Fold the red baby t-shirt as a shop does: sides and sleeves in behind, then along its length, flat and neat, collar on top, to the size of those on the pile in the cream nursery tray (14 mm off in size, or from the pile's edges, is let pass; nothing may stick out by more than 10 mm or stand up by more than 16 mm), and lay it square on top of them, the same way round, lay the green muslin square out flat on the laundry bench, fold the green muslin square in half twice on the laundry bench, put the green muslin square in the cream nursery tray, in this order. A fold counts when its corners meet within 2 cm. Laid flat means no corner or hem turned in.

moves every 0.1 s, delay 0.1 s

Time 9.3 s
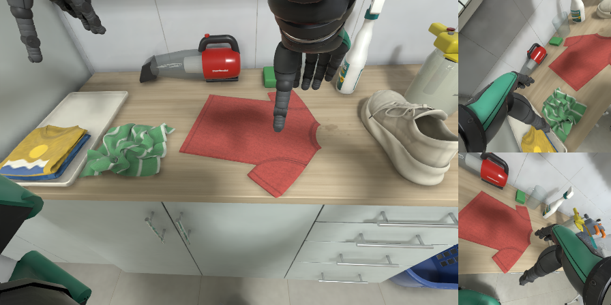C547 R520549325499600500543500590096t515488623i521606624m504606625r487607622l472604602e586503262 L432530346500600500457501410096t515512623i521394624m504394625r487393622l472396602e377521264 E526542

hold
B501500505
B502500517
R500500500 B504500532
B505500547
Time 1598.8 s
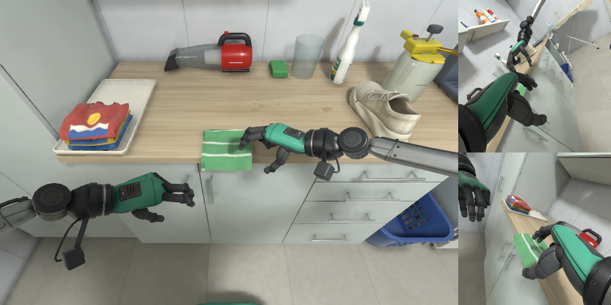C549 R517606342451586511432454558073t515503624i524591626m506590625r491541566l478539560e616551270 L467617312540590519417544465069t515495625i524411626m507411625r490460566l478461560e374554239 E500546

R502506498501507507500 L505503512504485494500t500502500m500499500
R501505498503507507500 L506503512505486496500m500499500
R500505499504507506500 L507503511505486496500i500499500m500499500
R500506499504506505500 L507502511506486496500
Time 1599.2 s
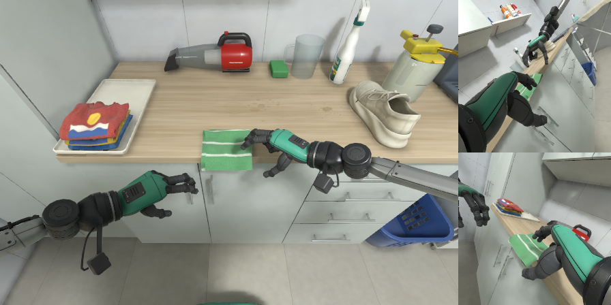C549 R517608342443580518444446563075t515502624i524592626m506592625r491541566l478539560e616559263 L469618318542584533431554451072t515497625i524410626m507410625r490460566l478461560e376560236 E500546

R499505499505506505500t500499500i500501500 L507502512506486497500t500501500m500499500
R498506498505506506500 L508503512506486497500e512524494
R499506499505506506500m500501501 L508503512506486497500t500502500i500499500m500498500
R500506499505506505500 L507503512506486496500t500501500
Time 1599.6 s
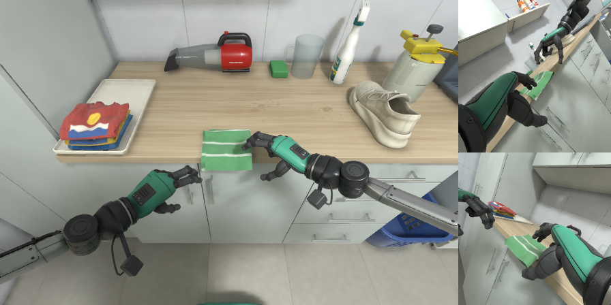C549 R517611342439574529455437564076t515501624i524593626m506592625r491541566l478539560e614571254 L472619324538578549446562443074t515498625i524409626m507409625r490460566l478461560e380569234 E500546

R500506499505506505500m500501500 L508502512506487496500t500501500i500498500
R498506499504505505500 L509503512505487497500
R499506499504505504500t500499500i500501500m500501500 L509503512505487497500t500501500
R499506499504506504500m500501500 L509503511505488497500
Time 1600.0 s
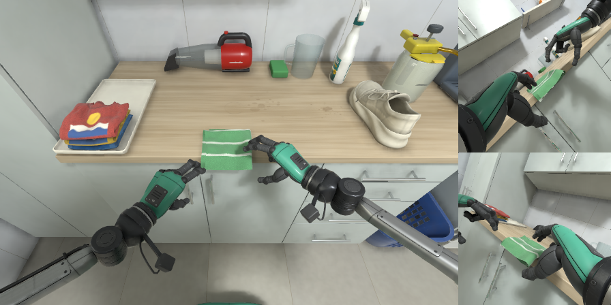C549 R517613342436566539465430563077t515501624i524593626m507593625r491541566l478539560e606585243 L475620330531572562461569439077t515499625i524407626m507407625r490460566l478461560e389581231 E500546

R498506499504506505500 L509503510505488497500t500501500m500499500
R498506499504505504500 L509502510505488497500
R498506499504505504500t500499500 L509502511504489497500t500501500i500499500
R498505500504504504500 L509502510504490498500
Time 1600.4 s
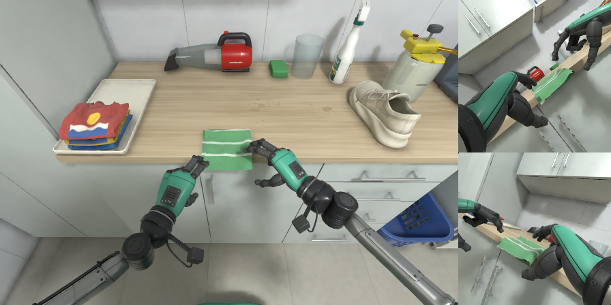C549 R516616342436560548475425561079t515500624i524594626m507594625r491541566l478539560e594595232 L479621335522566572476575439078t515500625i524407626m507407625r490460566l478461560e402592228 E500546

R498505500503504504500 L509503509504490498500m500499500
R497504499503504503500 L508503508504491498500
R497504499503504503500i500501500m500501500 L508502508504492498500
R498504499502504503500 L508501507503493498500
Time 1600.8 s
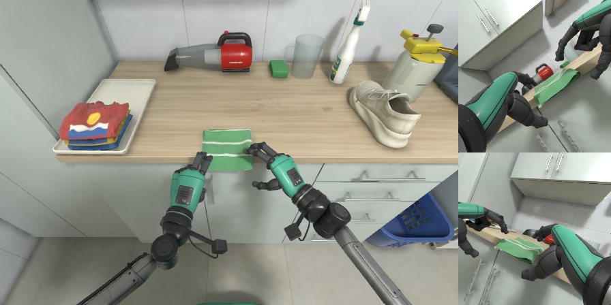C549 R516617342436553555483420558080t514499624i524594626m507594625r491541566l478539560e582600225 L482622339513561578488580441080t515501625i524406626m507406625r490460566l478461560e413599228 E500546

R498504499502503502500e485503494 L507501506502494498500
Re493501498 L504501503501496499500
hold
hold
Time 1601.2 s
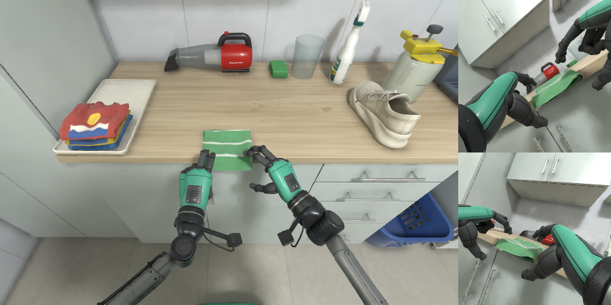C549 R515619342437550559488418556081t514499624i524595626m507595625r491541566l478539560e575602222 L485623342508557581495582443080t515501625i524406626m507406625r490460566l478461560e420602229 E500546

hold
R499501502503500501500 L501501500504500500500
R499503503505500501500 L503502500508501499500
R499504504506500501500 L503502501508501499500
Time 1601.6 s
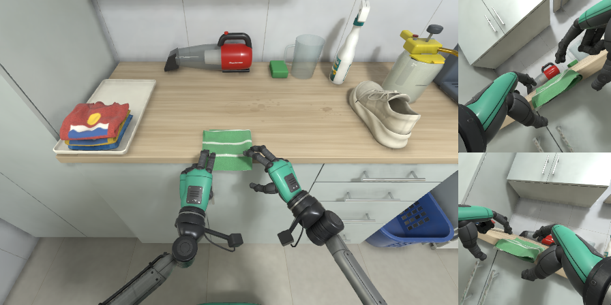C549 R515619342436549560488417555081t514499624i524595626m507595625r491541566l478539560e573603222 L485623342507556583495583445080t515501625i524406626m507406625r490460566l478461560e420602230 E500546

R498503504506500501500 L503502501508501499500
R499503504505500501500 L504502500508501499500
R499503503505500501500 L503501501508501499500
R499503503505500501500 L503501502507501499500
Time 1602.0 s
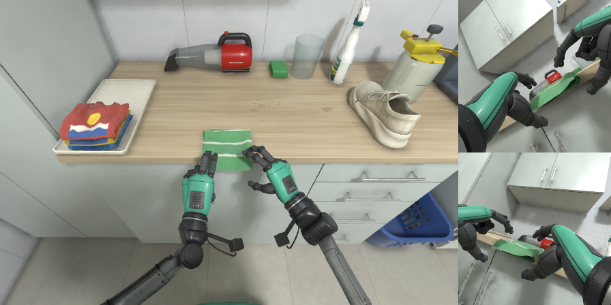C549 R514621344436542564490413547081t515499624i524595626m507595625r491541566l478539560e566605224 L487624342509545589495589456080t515501625i524406626m507406625r490460566l478461560e420602233 E500546

R498503503504500501500 L502501501507501499500
R498502504504500501500 L501501502507502499500
R498502504504500501500 L502501502507502499500
R498501504504500501500 L501501502507502499500
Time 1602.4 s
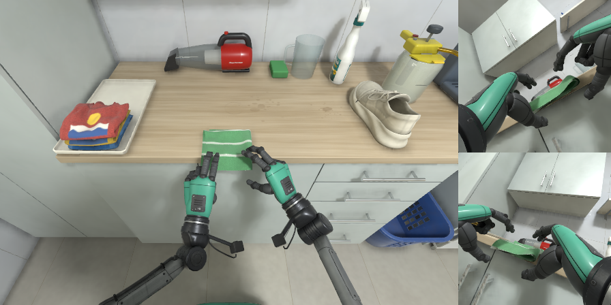C549 R513622345435537567491409541081t514499624i524595626m507595625r491541566l478539560e561605226 L488624343512534593496594466080t515501625i524406626m507406625r490460566l478461560e420602238 E500546

R499500504504500501500 L501501502507503499500
R499501504503500501500 L499501503506504499500
R498501504503500501500 L499500503505505499500
R497500505503500500500 L499500504505505499500
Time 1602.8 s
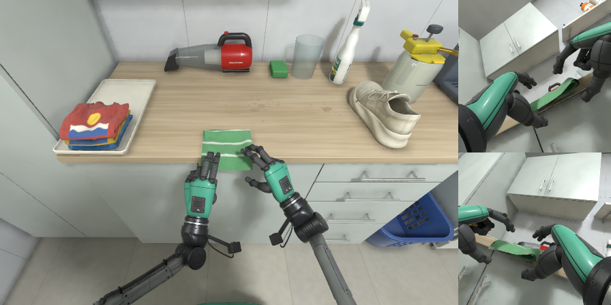C549 R513622347435532569493407536081t514499624i524595626m507595625r491541566l478539560e557606229 L488624344517524596496597476080t515501625i524406626m507406625r490460566l478461560e421602242 E500546

R498500505503500500500 L499500504505504499500
R498500504503500501500 L500500505504504499500
R498499504502500501500 L500499505503504499500
R498499505502500500500 L499499506502503500500
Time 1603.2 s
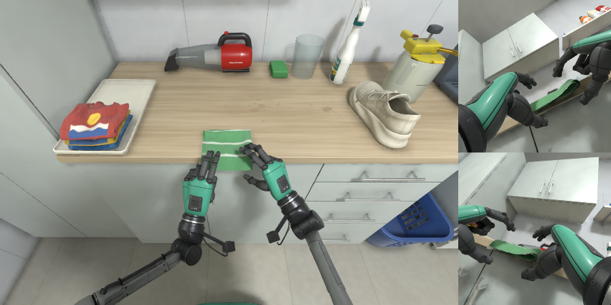C549 R512622349434528570494405531081t515499624i524595626m507595625r491541566l478539560e555606232 L488624346523517596496599483080t515501625i524406626m507406625r490460566l478461560e420601246 E500546

R498500505502500500500 L499499506502502500500
R498499505502500501500 L500499506
R497499505502500501500 L500499506501500499500
R497499505502500500500 L500498507501499500500
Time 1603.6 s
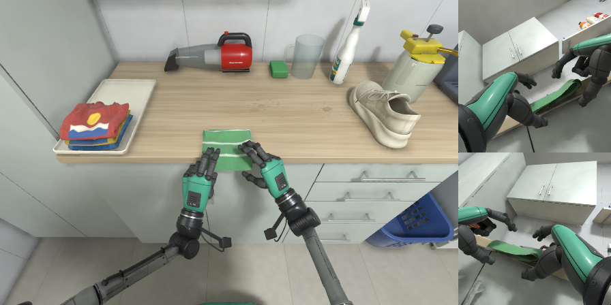C549 R511622351434525571494404528081t515499624i524595626m507595625r491541566l478539560e554606235 L488623349527514595496599486080t515501625i524406626m507406625r490460566l478461560e421600249 E500546

R498499505 L501498507501498500500
R498499506501500500500 L501498507501496500500
R497499505501500500500 L500498506500495500500
R498498503501500500500 L500498504500497500500
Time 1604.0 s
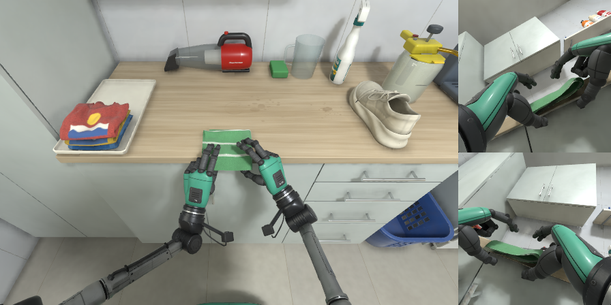C549 R510621354434523571495404526081t515499624i524595626m507595625r491541566l478539560e552606238 L488622352523512596497599488080t515501625i524406626m507406625r490460566l478461560e423601251 E500546

hold
hold
hold
R500499500 L500498500
R500498500 L500496500
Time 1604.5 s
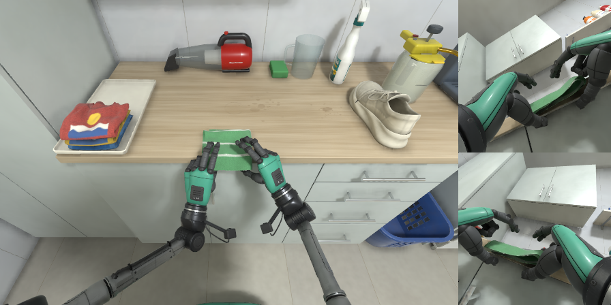C549 R509621355434523572495403525081t514499624i524595626m507595625r491541566l478539560e552606239 L488622353521512597497599488080t515501625i524406626m507406625r490460566l478461560e425601251 E500546

R500497500 L500495500
R500497500 L500495500
R500496500 L500495500
R500496500e504500500 L500495500
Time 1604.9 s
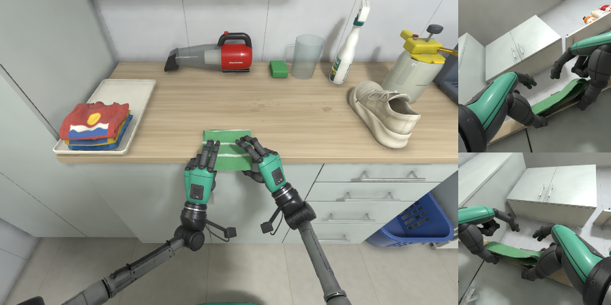C549 R509620355434523572495403525081t515499624i524595626m507595625r491541566l478539560e552606238 L488620353521512597497599488080t515501625i524406626m507406625r490460566l478461560e424601251 E500546

R500496500e504500499 L500496500
R500496500e502501499 L500496500
R500496499 L500496499
R500496499 L500495498
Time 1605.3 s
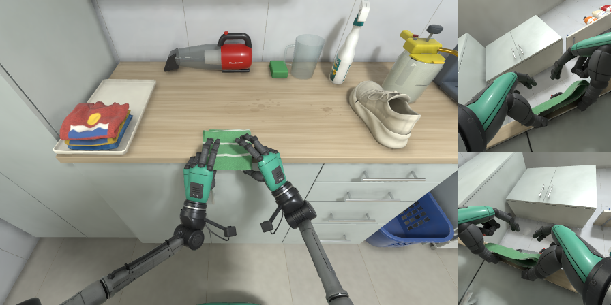C549 R509618355434523572494403525081t515499624i524595626m507595625r491541566l478539560e553606238 L488618353521512597497599488080t515501625i524406626m507406625r490460566l478461560e423601250 E500546

R500496498 L499495498
R500496498 L499496498
R500495498 L500496498
R500495498 L500496498
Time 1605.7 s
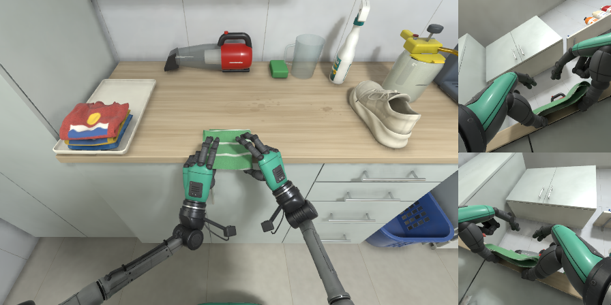C549 R509617354434523572494403525081t515499624i524595626m507595625r491541566l478539560e554606237 L488616352521512597497599488080t515501625i524406626m507406625r490460566l478461560e422600249 E500546

R500496499 L499496498
R500496499 L499496499
R500496499 L500496499
R500496499 L500495499
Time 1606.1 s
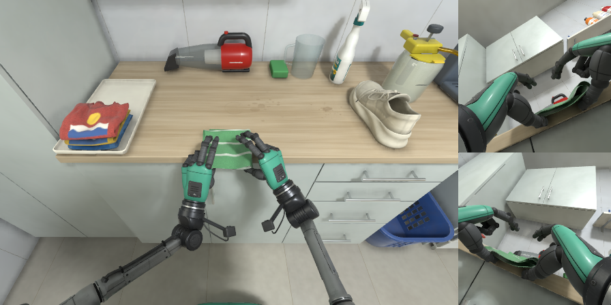C549 R509615353434523572494403525081t515499624i524595626m507595625r491541566l478539560e554606236 L487615352521512597497599488080t515501625i524406626m507406625r490460566l478461560e421600248 E500546

R500495499 L500495499
R500495499 L500496499
R500496500 L500496499
R500496500 L499496499
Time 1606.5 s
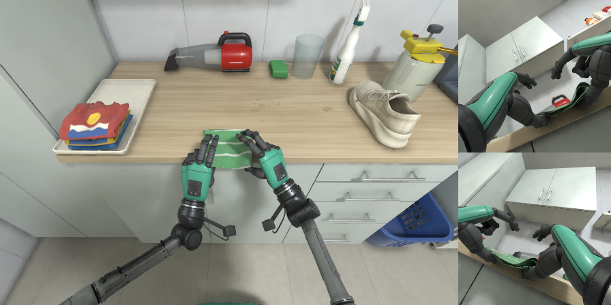C549 R509613353434523572494403525081t515499624i524595626m507595625r491541566l478539560e554606235 L487613351521512597497599488080t515501625i524406626m507406625r490460566l478461560e420600248 E500546

hold
L500499500
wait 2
R500500500t500501500i500499500m500498500 L499500501t500499500m500501500
R500501500t501506501i499499500l500500499 L497501502t500496501m500502500
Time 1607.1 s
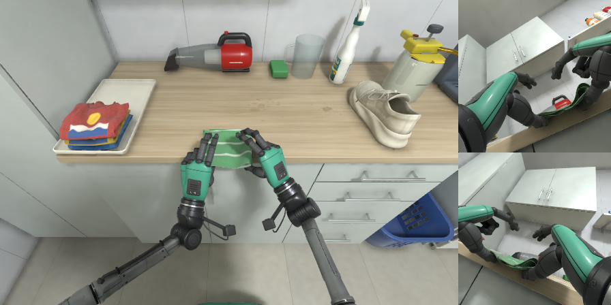C549 R509612353434523572494403525081t515499624i524595626m507595625r491541566l478539560e554606234 L487612351521512597497599488080t515501625i524406626m507406625r490460566l478461560e419600247 E500546

R500501501501500500500t501502500l501500500 L496501502t500499500
R500501501t500504500i500499500m500498500 L497501502500501500500t500498500
R500501501t500511501i500495501m500494500r499500498l500500498 L497501501t500491500i499504500m500505499r500500498l501500498
R500501500500499500500t500502500i500496500m500496500r499500500l499500500 L497502501t500498500i500503500m500504500r499500500l501500500
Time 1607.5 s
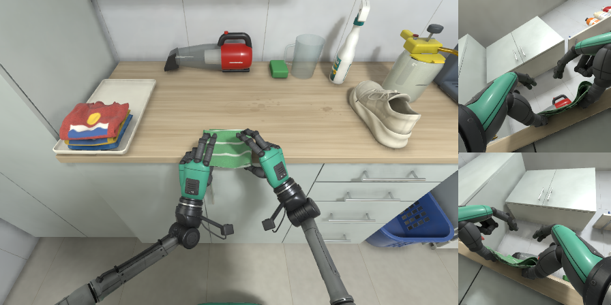C549 R509612353434522572494403525076t515502625i523594626m507593625r491541566l479539560e554606235 L486612352521512597497599488077t515499625i524406626m507407625r490460566l478461560e419600248 E500546

R500501500l500500501 L498501501t500498499r500500501
R500501500t500498499m500498500l500500501 L499501501t500500499i500503499m500502500r500500501
R500501500t500498500i500502500m500499500 L499501501
R500501500499501500500t500506500i500498500m500496500r500500499l500500499 L499501500500499500500t500497500i500503500m500503500
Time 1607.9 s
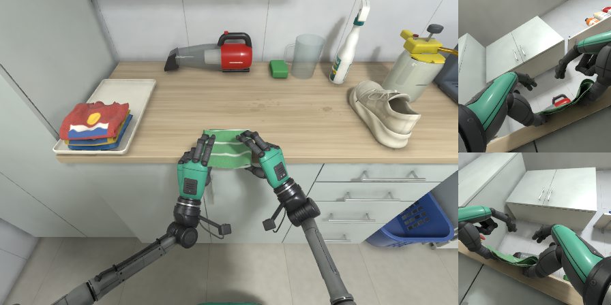C549 R509613353433522571494403525069t515505625i523590626m506589625r490541566l478539560e554606236 L485613352522512597497599488069t515495624i524410626m507411625r490460566l479461559e418600248 E500546

R500501500t500501500i500499500m500498500r501500500l501500500 L500501500500498500500t500494500
R500501500499501500500t500503500i500497500m500496500 L500502500500497500500t500488500i500505501m500506500r500500497l500500498
R500502500499501500500t500502500i500497500r500500501 L500502500499497500500t500498500i500504500m500503500r500500499l500501500
R500502500499501500500t500503500m500496500 L500502500499498500500t500494500m500504500l500500499
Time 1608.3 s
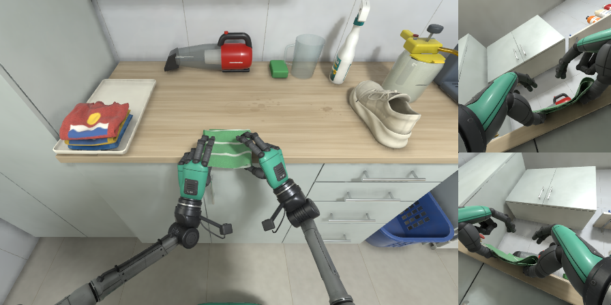C549 R509614354434523572495404526064t515508625i523589626m506586625r490540566l479539559e554606235 L485614352519512597498599488059t515489624i524413626m507415625r490460566l479461559e420600248 E500546

R500502499t500503500i500497500 L500502500500498500500t500502500i500500499r500500502l500500501
R500502499t500503500i500496500m500496500 L500502500500498500500t500499500i500504500m500504500
R501502500t500503500 L500502499499498500500t500499500i500501500m500501500r500500501
R501502500499500500500t500504500i500496500m500495500 L500502499499498500500t500491499i500504500m500504499r500500498l500500499
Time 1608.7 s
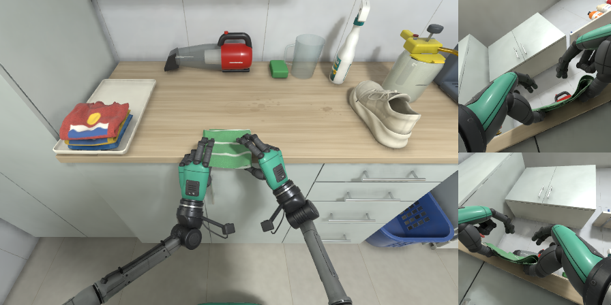C549 R509615353435524572495404527057t515511625i523585626m506582625r490540566l479539560e553606235 L485615352516513598498599487053t515486624i524417625m507419625r490460566l479461559e421601247 E500546

R500502499i500496500 L501502500t500497500i500504500m500503500r500499500l501500500e501499502
R500502499t500504500i500496500m500495500 L500502500t500496500i500505500m500505500r500500501
R500503499t500504500i500495500 L500502500i500505500m500504501r500500501l500500501
R500503499t500504500i500495500m500495500 L500503500t500497500i500505500m500505500
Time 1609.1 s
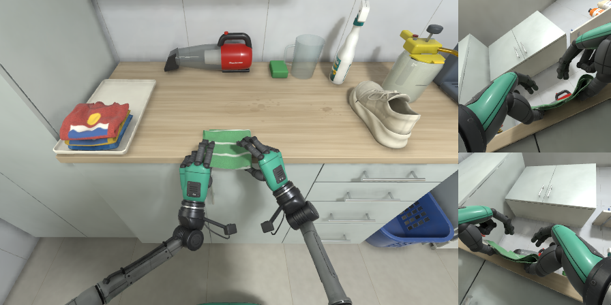C549 R509616353435524572495404528048t515515625i523580626m506576625r490540566l479539560e553606235 L485616352515514598498599486044t515482624i524422625m507423625r490460566l479461559e422601248 E500546

R500502499501500500500t500504500i500494500 L500503500t500497500i500505500m500504500
R500503499t500504500i500494500m500495500 L500503499i500502500m500502500
R501503499t500505500i500494500m500496500 L500502499500501500500t501489498i500505499m500505498r500500498l501500498
R501503499501499500500t500505500i500494500m500495500 L499503499500503500500t500497500i500505500m500504500r499500500l501500500
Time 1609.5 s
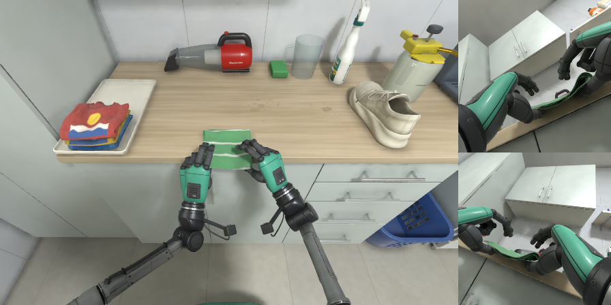C549 R509617353435524572495404527037t515519625i523573626m506571625r490540566l479539560e553606235 L485617352514514598498599486036t515479624i524427625m506428625r490460566l478461560e422601248 E500546

R500503499t500505500i500494500m500496500 L499503499501504500500t500497500m500504500r500500501
R500502499501499500500t500505500 L499503500502505500500t499500501i500503500m500503501r500500501l500500501
Rt500506499i500496499m500497499 L499502500t499498501i500503500
R500500500t501513497i500493498m500493498r500500497l500500498 L500500500500501500500t500496499i500503499m500502499r500500499l500500499
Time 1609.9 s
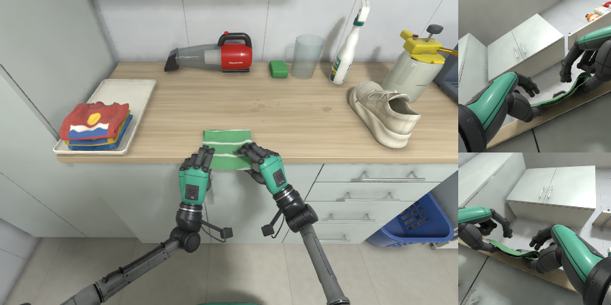C549 R509619352434523572495403525026t515525625i523566626m506566625r490540566l479539560e553606235 L484619352520512597498599488026t515474624i524432625m506433625r490460566l479461560e421600249 E500546

R500500500t500501500i501500500m500499500r500499500l500499500 L500500499t501488497i499507499m500506498r500500497l500500498
Rm500502501r500500501l500500501 Lt500497500i500501500m500501500r500500499l501500500
Rt499495501i500504501l500500501 L500500500t500492498i500503499m500503499r500500499l500500499
Lt499506502i501497501m500497502r500500502l500500501
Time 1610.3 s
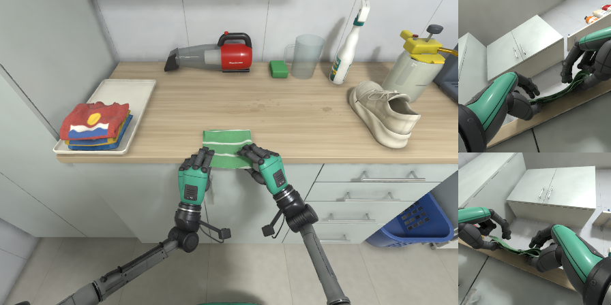C549 R510619352434523572494403525018t516530624i524564625m506563625r490540566l479539559e553606236 L484619352521512597497599488013t516466623i523438625m506437624r490460564l479461558e420600249 E500546

Lm500498501l500500501
hold
hold
hold
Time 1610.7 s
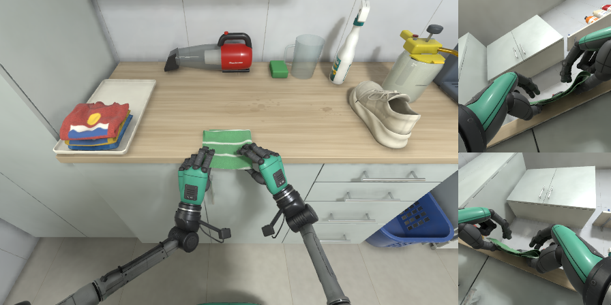C549 R510619352434523572494403525022t515528624i524565626m506565625r490540566l479539560e553606236 L484619352521512597497599488021t515471624i524435625m506435625r490460566l479461559e420600249 E500546

R500500500t500501500i500498500m500499500 Lt500499500i500501500m500501500
R500501500t500505499i500497499m500497499r500500499 L500501500t500498500i500503500m500503500
R500501499t500502500i500497500m500497500 Lt501493498i499503499m500502499r500500499
R500501499t500505499i500497499m500497499 L500501500t500497500i500502500m500502500r500500499
Rt501511497i499494499m500495498r500500497l500500498 L500501499t501496499i500502499m500502499
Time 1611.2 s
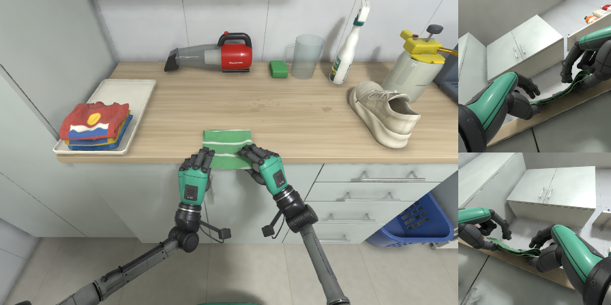C549 R510619352434523572494403525016t515531624i524563625m506563625r490540566l479539560e553606236 L484619352521512597497599488015t515468624i523438625m506437625r490460566l479461560e421600249 E500546

R500501500t500503500i500497500m500497500r500500501l501500500 L500501499t501491498i499505499m500505499r500500498l500500498
R500502500t500501500i500499500m500499500r500500501 L500501500t500501500i500501500m500500501r500500501l501500500
Rt501507498i499496499m500495499r500500499l500500499 L500501500t500496499i500502500m500502500r500500499l500500499
R500501499t502519492i498490496m499490495r500500497l500500497 L500501500t499504502i501499501m500500501r500500501l500500501
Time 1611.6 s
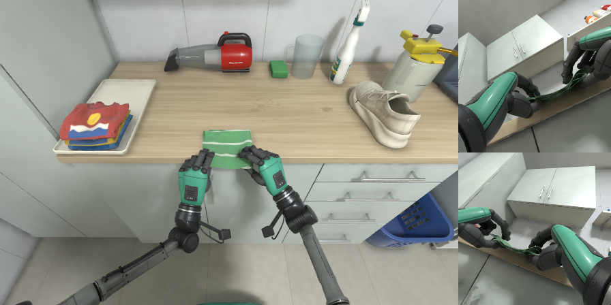C549 R510620352434522572494403525008t515536623i523559625m506560625r490540566l479539559e552606236 L484620352521512597497599488008t516464623i523440625m506440625r490460565l479461559e421600249 E500546

R500501499t502520492m499490496l501500497 L500501499t500501500i500499500
Ri499491497m499492497r500500497l501501497 L500501499t501493498i499503499m500505498r500500499l500500499
R500501500m500492497r500500497 Lt500497500i500504500m500504500r500500501l501500500
Rt502517493i499490497l500500498 L500501500i500503500
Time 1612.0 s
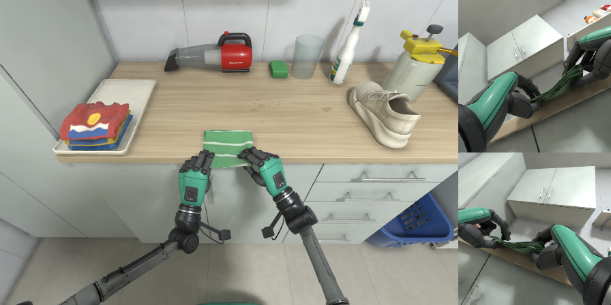C549 R510620352434522572495403525000t516541622i523557624m506556624r490540562l479540556e552606236 L484621352521512597497599488004t516462623i523441624m507443624r490460565l478461559e421600249 E500546

R500501499m500491496r500500497l500500498 L500501500i501502501
R500501499t502518492i499489496l500500498 L500501500t500496499i500502500m500503499r500499500
Ri498489496m499490496r500501497l500501498 Lt501485494i499507497m499508496r500500497l500500498
Rt501519492l500501498 Lt502478491i498511496m499511495
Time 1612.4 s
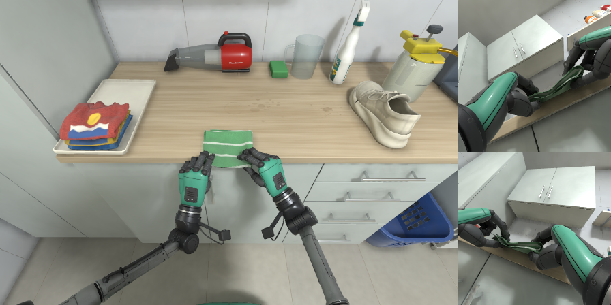C549 R510621352434522572495403525000t517541622i524556625m506556624r490540559l479540553e552606236 L484621352521512597497599488001t515461624i524444625m507445625r490460566l479461559e421600249 E500546

Lm499511495r500500497l501500497
Rm499490495r500501499l500501499 Lt503478491i497510496r500500497l501499497
Ri499489496l500501499 Lt502477490i497511495m499511494r500500497
Rm499489495r499501499 Lm499512494r500500497l500500498
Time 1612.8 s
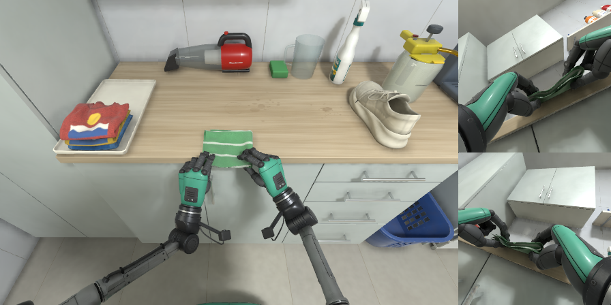C549 R510621352434522572495403525000t516541622i523556625m506556624r490541557l478541551e552606236 L484621352521512597497599488000t515460624i523445625m507446625r490460562l479461556e421600249 E500546

Rr499501499 Lr500500497l500500498
Rt502520491m500489495 Ll500500498
Rr500501499 Lr500499497l500499498
Ri497489495
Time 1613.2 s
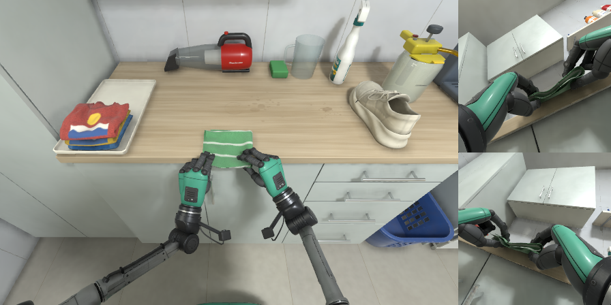C549 R510621352434522572495403525000t516540623i524555625m506555624r490542556l478542551e552606236 L484621352521512597497599488000t516460624i524445625m508446625r491460559l479460553e421600249 E500546

Ll500499499
Lr499499499l500499499
hold
Lr499499499l500499499
Lr500498499
Le505503494
Re504501500 L500499500e510507486
